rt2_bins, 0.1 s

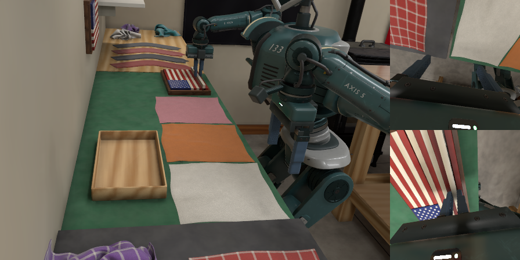R 227 -505 50, -1 0 -100, -100 -3 1, 11. L 219 420 172, 0 0 -100, 0 -100 0, 110. Base. Camera 538 1061 535, -18 -89 -43, -98 16 8

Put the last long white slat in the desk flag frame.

0 128 128 127 128 128 128 236 128 128 128 128 128 128 0 128 128 128
